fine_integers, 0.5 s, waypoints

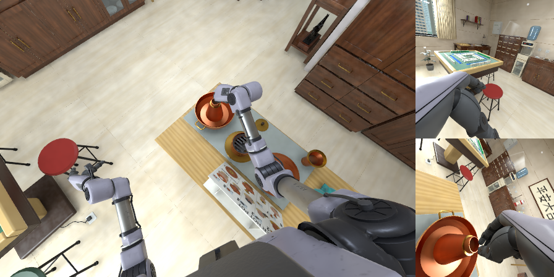R 577 -260 256, 31 -22 -93, 59 81 0, 1, tips 15 39 124, 21 56 125, 5 55 125, -11 40 66, -27 38 60. L 507 427 255, 69 -2 -72, -6 -100 -3, 96, tips 15 12 123, 26 -105 124, 5 -106 125, -16 -106 122, -40 -102 103. Base. Camera 208 -21 954, 29 -12 -95, -40 -92 0
57722,-25992,25637,8515,26319,-1685,131,1474,3940,12448,2121,5597,12550,500,5545,12544,-1127,3974,6606,-2707,3773,5963,50703,42733,25500,-29091,1047,-11691,9600,1503,1197,12309,2592,-10543,12444,500,-10620,12530,-1612,-10637,12167,-3972,-10203,10318,0,0,0

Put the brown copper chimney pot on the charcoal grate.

60626,-25261,22644,10627,25644,-2085,3867,1474,1809,12455,2297,7504,12543,500,7567,12534,-1153,3972,6617,-2740,3774,5922,50711,42707,25501,-29094,1045,-11702,9600,1500,1195,12310,2592,-10540,12445,500,-10616,12531,-1612,-10636,12167,-3972,-10201,10319,17,-11,-1
